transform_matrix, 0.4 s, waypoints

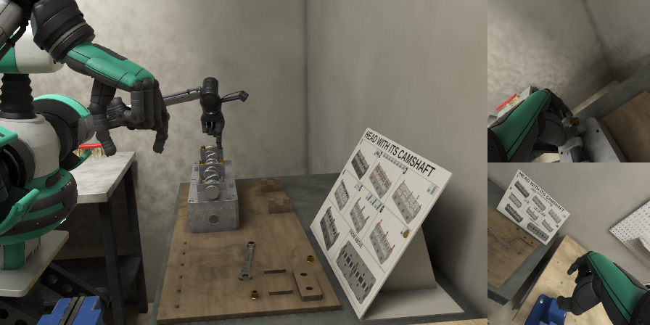R 347 -346 1216, 0 0 -100, 100 1 0, 30, tips 15 16 125, 15 78 126, 6 44 74, -10 40 66, -22 39 59. L 456 563 1011, 1 5 -100, -1 -100 -5, 8, tips 15 -30 124, 15 -63 126, 6 -44 74, -10 -41 66, -21 -39 59. Base. Camera 461 -945 1341, 5 97 -26, 100 -6 -5
right matrix: -0.008 1.000 0.001 0.347 1.000 0.008 -0.003 -0.346 -0.003 0.001 -1.000 1.216; gripper: 0.030; thumb: 0.015 0.016 0.125; index: 0.015 0.078 0.126; middle: 0.006 0.044 0.074; ring: -0.010 0.040 0.066; little: -0.022 0.039 0.059
left matrix: 1.000 -0.007 0.006 0.456 -0.008 -0.999 0.050 0.563 0.006 -0.050 -0.999 1.011; gripper: 0.008; thumb: 0.015 -0.030 0.124; index: 0.015 -0.063 0.126; middle: 0.006 -0.044 0.074; ring: -0.010 -0.041 0.066; little: -0.021 -0.039 0.059
base: 0.000 0.000 0.000

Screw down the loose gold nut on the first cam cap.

right matrix: -0.004 1.000 0.004 0.348 1.000 0.004 -0.004 -0.346 -0.004 0.004 -1.000 1.215; little: -0.021 0.039 0.060
left matrix: 1.000 -0.009 0.002 0.456 -0.009 -0.999 0.050 0.563 0.002 -0.050 -0.999 1.009; gripper: 0.000; thumb: 0.015 -0.036 0.124; index: 0.015 -0.057 0.126; middle: 0.007 -0.044 0.073; little: -0.021 -0.040 0.059
